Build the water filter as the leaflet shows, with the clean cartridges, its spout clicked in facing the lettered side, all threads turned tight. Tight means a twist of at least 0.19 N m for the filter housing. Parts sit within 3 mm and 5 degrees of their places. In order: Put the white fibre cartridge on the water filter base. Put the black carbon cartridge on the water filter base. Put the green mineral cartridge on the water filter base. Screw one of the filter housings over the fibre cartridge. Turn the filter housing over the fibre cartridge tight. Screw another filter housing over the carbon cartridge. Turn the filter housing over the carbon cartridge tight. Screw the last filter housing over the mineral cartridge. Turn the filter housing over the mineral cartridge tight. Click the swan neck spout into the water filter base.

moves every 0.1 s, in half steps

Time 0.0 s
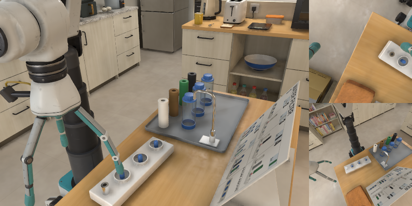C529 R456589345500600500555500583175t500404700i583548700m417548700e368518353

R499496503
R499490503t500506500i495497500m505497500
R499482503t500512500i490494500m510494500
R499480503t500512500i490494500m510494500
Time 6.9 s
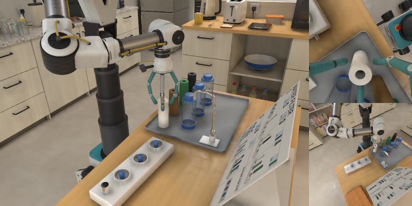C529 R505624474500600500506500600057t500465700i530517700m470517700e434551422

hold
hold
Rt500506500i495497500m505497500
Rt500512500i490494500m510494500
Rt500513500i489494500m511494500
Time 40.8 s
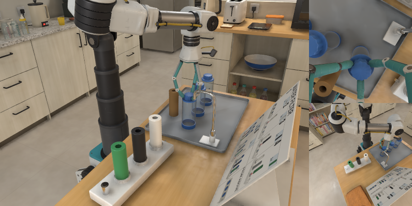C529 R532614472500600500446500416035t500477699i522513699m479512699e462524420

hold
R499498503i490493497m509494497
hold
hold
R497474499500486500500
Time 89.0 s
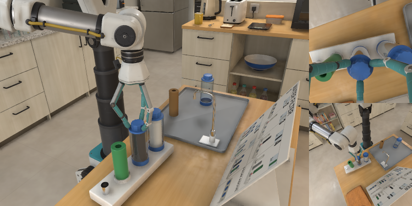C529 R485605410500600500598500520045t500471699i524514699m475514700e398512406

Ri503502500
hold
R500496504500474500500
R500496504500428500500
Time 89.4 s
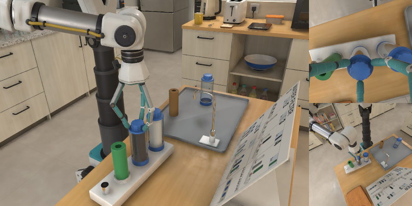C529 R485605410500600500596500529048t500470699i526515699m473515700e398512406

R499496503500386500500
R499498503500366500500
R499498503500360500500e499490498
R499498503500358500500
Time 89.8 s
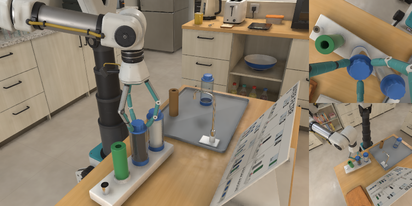C529 R485605410500600501555500583048t500470699i526515699m473515700e398511406

R501496502499356498500
R499496503499356498500
R499496503500358500500
R499498503498358501500
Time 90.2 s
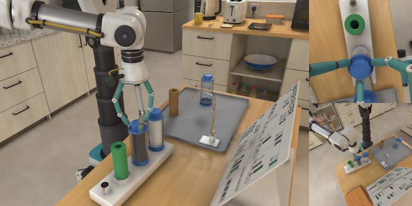C529 R485605410500600501461499592048t500470699i526515699m473515700e398511406

R500498504498358501500
R499498503499356498500e497490499
R499498503500356500500
R499496503500358500500
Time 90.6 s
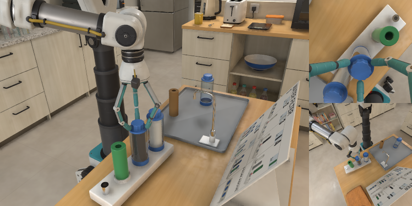C529 R485605410500600500404500529048t500470699i526515699m473515700e399510405

R500498504500358500500
R499496503500358500500
R498498504500356500500
R498498504500356500500
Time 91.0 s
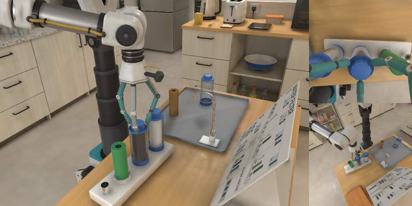C529 R485605410500600500416500446048t500470699i526515699m473515700e399510405

R499498503500358500500
R499496503500358500500e497492499
R499496503500358500500
R499496503500356500500
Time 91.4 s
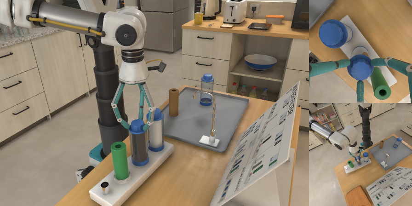C529 R485605410500600500487500401048t500470699i526515699m473515700e399509405

R499498503500382500500
R499498503500430500500
hold
hold
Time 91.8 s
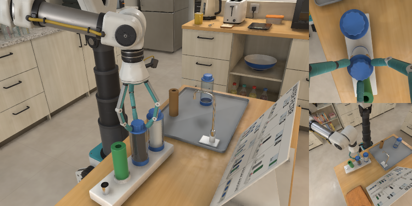C529 R485605410500600500529500404048t500470699i526515699m473515700e399509405

R500498504500498500500
hold
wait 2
Rt500505500i496497500m505497500
Rt500510500i491495500m510495500
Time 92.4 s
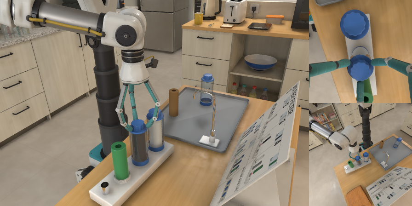C529 R485605410500600500529500404048t500470699i526515699m474515700e399509405

Rt500511500i490494500m511494500
Rt500511501i490494501m500501500
Rt500503499i496498499m506497498
Rt500508496i488493495m515491494
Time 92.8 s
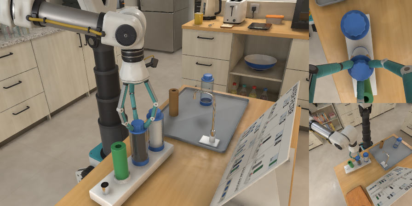C529 R485605410500600500529500404035t500478701i520512701m477513700e399509405

Rt500514494i481488491m524486491
Rt500511496i486491494m517490494
R499496503500524500500i486492495m516491495
R499496503500568500500
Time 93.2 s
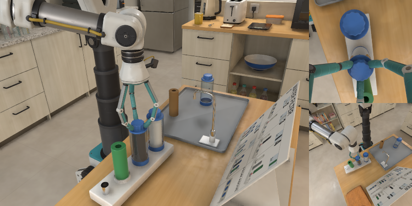C529 R485605410500600500526500403033t500477699i520511699m479512699e399509405

R499496503500606500500i486493495
R499496503500624500500e496498500
R499496503500630500500
R499496503500632500500i484493495m514489495
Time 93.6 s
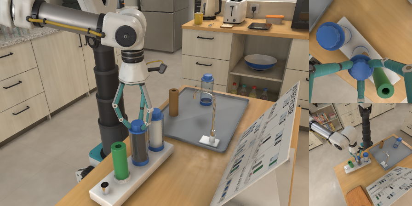C529 R485605410500600500459500409033t500477699i521511699m480513699e399509405

R500498504500632500500
R500498504500632500500
R500496504500632500500
R499496503500632500500e498502501
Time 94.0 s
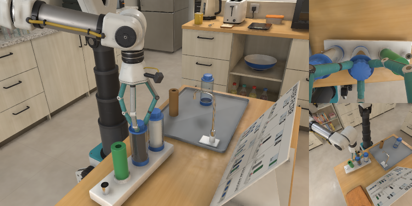C529 R485605410500600500406500467033t500478699i521511699m480513699e399510405

R499496503498632501500t500511497i483493495m514488495
R500498504498632501500t500513497i480492494m516487494
R500498504500632500500t500510497i484494495m514489495
R500498504500632500500t500511497i483493495m515488495e496500500
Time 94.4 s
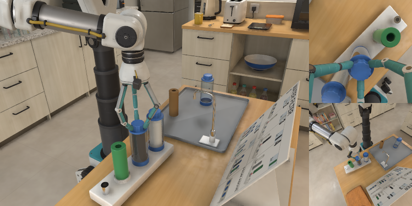C529 R485605410500600500411500545033t500478699i521511699m480512699e399511406

R500498504500634500500t500513496i480492493m516487494
R500498504498634501500t500515496i478491493m519486493
R500498504500632500500i477490492
R500498504500632500500m519485493
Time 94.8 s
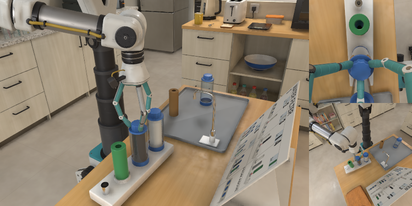C529 R485606410500600500471500596033t500478699i520511699m480512699e399511406

R500498504500632500500
R500498504500632500500e498500501
R500498504500626500500
R502496503500618500500
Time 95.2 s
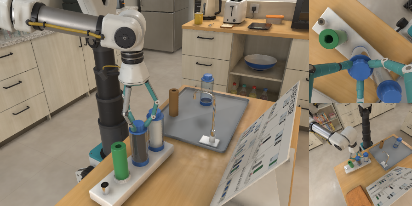C529 R485606410500600500548500587033t500477699i520510699m480511699e398511406

R500496504500602500500
R500496504500588500500t500516495i476494492m517485493
R499496505500570500500i474496492m515483493
R499496505500554500500i473497492m513481493
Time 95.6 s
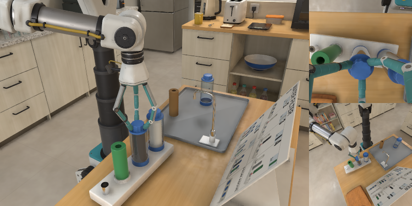C529 R485606410500600500587500549033t500477699i523508699m483514699e398512406

R500496507500536500500
R500496507500522500500i471500492m511478494
Ri470502492m509476494
Rt501516495i469504491m508474493
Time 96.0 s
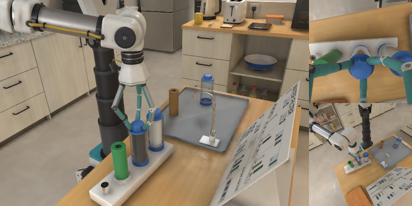C529 R485606410500600500594500535033t500477699i524506699m485516699e398512406

hold
hold
Rt500508498i488499497m508489497
Rt500499500i503500501m502500500
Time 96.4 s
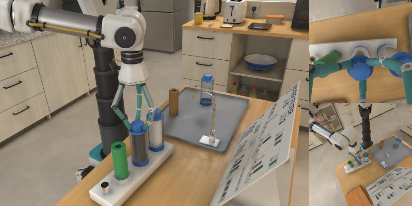C529 R484606410500600500594500534034t500476699i522505698m482516699e398512406

R501496502500502500500t500499500i503501501m501500500
Rt500499500i503502500
Rt500499500i502502500m499500500
Rt500498500i503502500m498501500
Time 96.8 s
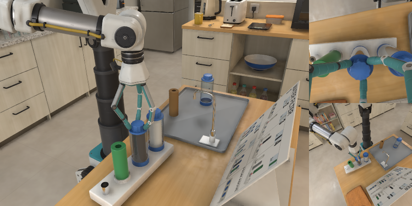C529 R485606410500600500594500534039t500474699i526507699m482518699e398512406

Rt500492500i505506500m490502500
Ri503507500m490500500
Rt500496500i501507500
Rm497498500
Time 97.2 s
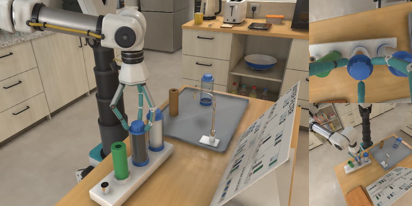C529 R485606410500600500594500534053t500466699i529515699m472518700e398512406

R500486504500494500500
R500464504500484500500
R510450517500466500500i500501501
R523450538500446500500e520484495
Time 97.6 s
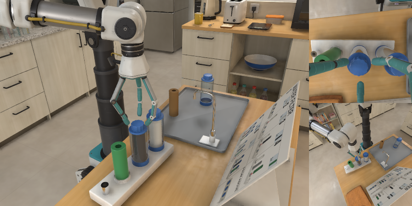C529 R486600411500600500589500546053t500467699i529516700m471516700e398511406

R544462569500430500500i500501500e547494493
R563474595498420501500
R578484617500416500500
R584490627500414500500
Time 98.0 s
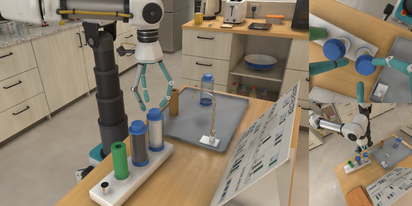C529 R497596428500600500557500582053t500467699i528517699m471516700e410511405

R588492629500414500500
R587496632500414500500
R587498632500414500500e630514522
R586502633500414500500e631512530
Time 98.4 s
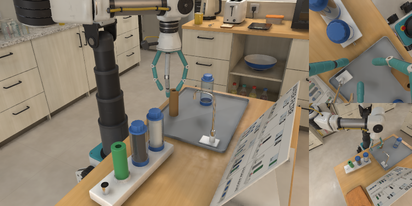C529 R512596451499600500508500600053t500467699i528517699m471516700e433515407

R584502631500414500500e629510539
R584504631499414498500e629512550
R586504630499416498500e627508559
R586506630502416499500
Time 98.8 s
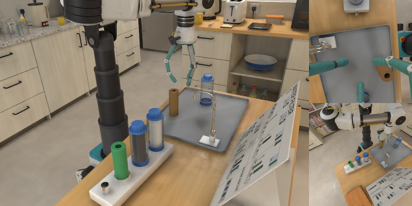C529 R528597473499600500456500590053t500467699i528517699m471516700e458517416

R586506630502416499500
R584508631502414499500
R584510631501414497500
R586512630501414497500
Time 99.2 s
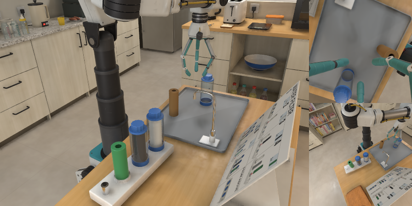C529 R543599496499600500417499556053t500467699i528517699m471516700e479518431

R584516627499416498500
R578522621499416498500
R564526602501428497500
R547530574501446497500
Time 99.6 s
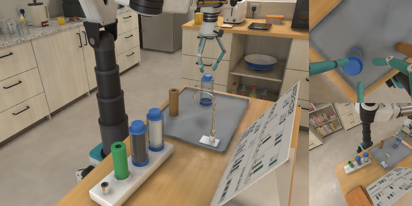C529 R556603516499600500401499511053t500467699i528517699m471516700e495519451

R527526544501466497500
R512516521
hold
hold
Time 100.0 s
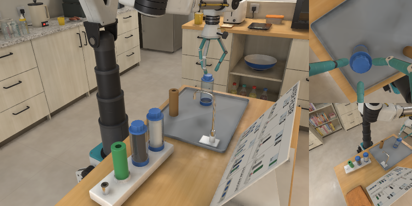C529 R559606520500600500400500500053t500467699i528517699m471516700e498521457

hold
hold
hold
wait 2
R497516502
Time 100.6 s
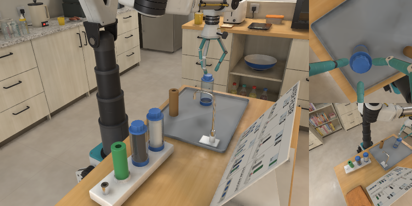C529 R559606520500600500400500501053t500467699i528517699m471516700e497521457

R497532502
R497542502
R499538503
R499526503
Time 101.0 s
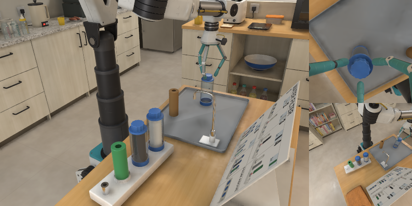C529 R559613520500600500400500501053t500467699i528517699m471516700e497524458

R499512503
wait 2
Rt500502500i498499500m503499500
Rt500507500i493496500m507496500
Rt500511500i490494500m510494500
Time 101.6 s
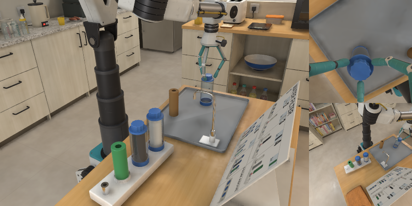C529 R559614520500600500400500501047t500470699i526515699m474515700e497525458

Rt500511500i490494500m510494500
Rt500506500i490494500m506497500
Rt500502499i496497498m505497498
Rt500506498i491494496m510494496
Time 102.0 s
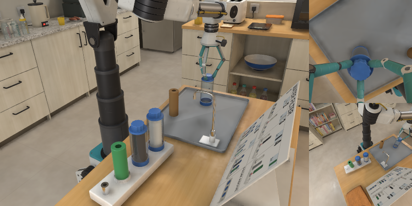C529 R559614520500600500400500501036t500475700i521512701m479512700e497525458

Rt500511496i487492494m515491494
Rm514492495
hold
hold
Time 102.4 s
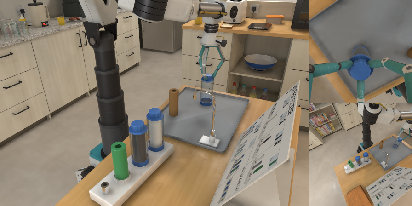C529 R559614520500600500400500501035t500476699i521512699m480512699e497525458

R497478499500494500500i486493496m513491496
R492456491500488500500
R476436468500478500500
R459430443500468500500
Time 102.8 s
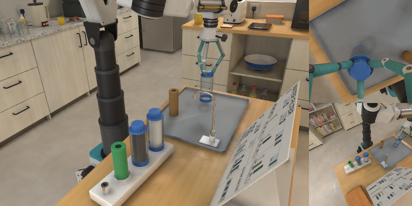C529 R556607516500600500400500492035t500476699i520512699m480512700e496522454

R441426419500458500500
R431426402500452500500
R424426394498448501500
R422428391499448503500
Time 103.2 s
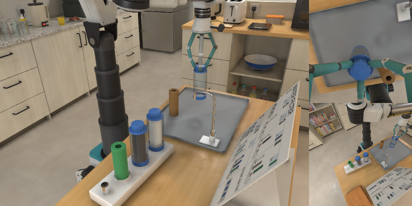C529 R546596501501600500406501467035t500476699i520512699m480512700e485514436

R422430391499446503500
R422434391499448503500
R422434391498448501500
R420434392499448503500
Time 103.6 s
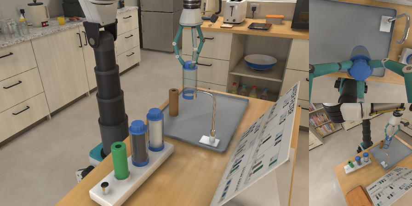C529 R531583478501600500424501435035t500476699i520512699m480512700e468506420

R422436391499448503500
R421438389499446503500
R421440389498446501500
R421440389500446500500
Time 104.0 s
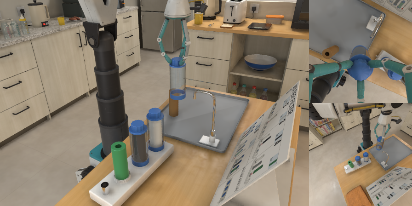C529 R517572458501600500449500414035t500476699i520512699m480512700e446500409

R420440387499448503500t500509498m513490495e369470465
R420444387499448503500e368472475
R420444387498448501500
R419448386498448501500
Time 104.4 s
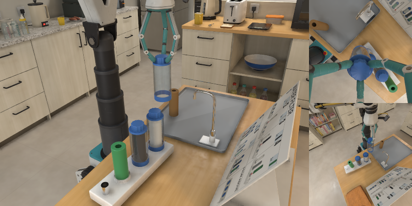C529 R503562437501600500478500402035t500476699i520512699m479511699e423495404

R418452384498448501500
R418458384499446503500
R417464382499446503500
R418472384498446501500
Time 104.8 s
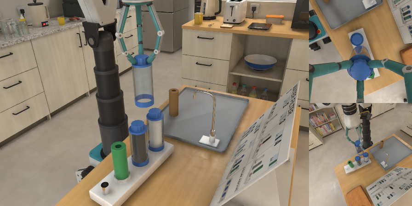C529 R488556416500600500511500401035t500476699i520512699m479511699e403494404

R421486393498446501500
R430502404500448500500
R442518420498448501500
R453536435498448501500
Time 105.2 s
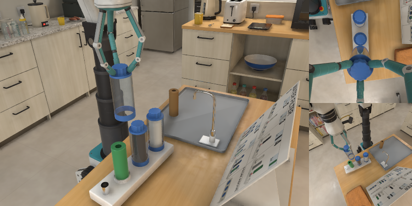C529 R476557399500600501542500409035t500475699i520512699m479511699e389495407

R464554452498450501500
R474568464498456501500
R483570480498466501500
R492560491500478500500
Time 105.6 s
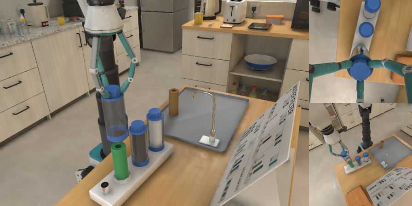C529 R472569392500600500563501422035t500475699i520512699m479511699e385498408

R496536498499488498500
hold
hold
R499498505
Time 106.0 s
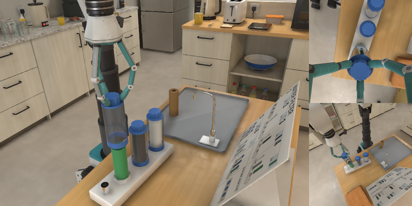C529 R471572391500600500566500425035t500475699i520512699m479511699e384499408

hold
R500500504
R499522503500498500500
R499548503500494500500
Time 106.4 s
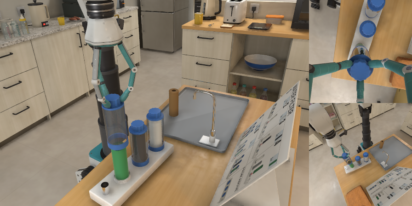C529 R471575392500600500566500425035t500475699i520512699m479511699e384499408

R499576503500490500500e503508498
R499592503500488500500
R500600504500486500500i487492496m514492495
R500598504500486500500
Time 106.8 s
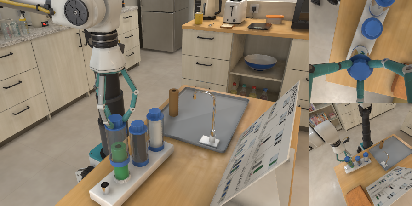C529 R471592392500600500572500430035t500475699i520511699m480512699e385501408

R499580503499486498500
R498560504499488498500
R498538504499488498500
R499526505500490500500
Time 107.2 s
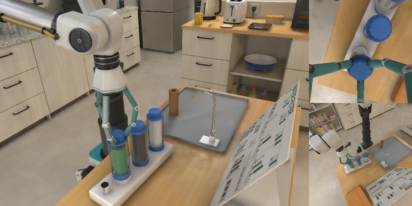C529 R471602392500600500577500436035t500475699i521511699m480512699e387504408

R499514503
R499506503
hold
hold
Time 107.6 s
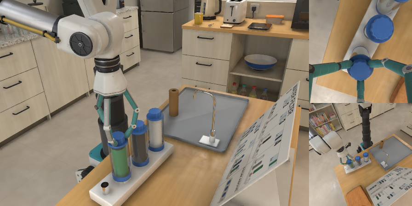C529 R471604392500600500578500437034t500475699i521511699m480512699e388504407

R499500503500548500500
R498500504500596500500i486493496m512491496
R499500505500632500500
R499500505498640501500e502498499
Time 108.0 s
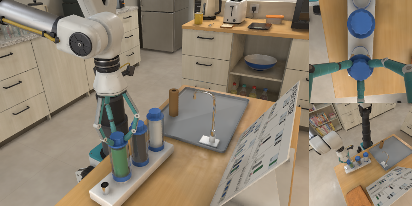C529 R471604392501600500533500406034t500476699i521511699m480512699e387505408

R499500505500644500500
R500500504500644500500
R500500504500644500500
R500500504500644500500
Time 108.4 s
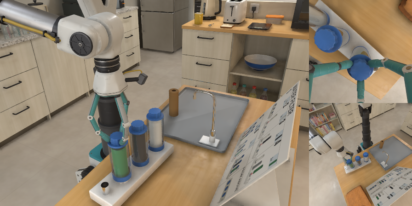C529 R471604392500600500450500414034t500476699i521511699m480512699e387505407

R500500504500644500500i486494496m512490496
R500500504500644500500
R500500504500644500500e500500500
R500500504500644500500
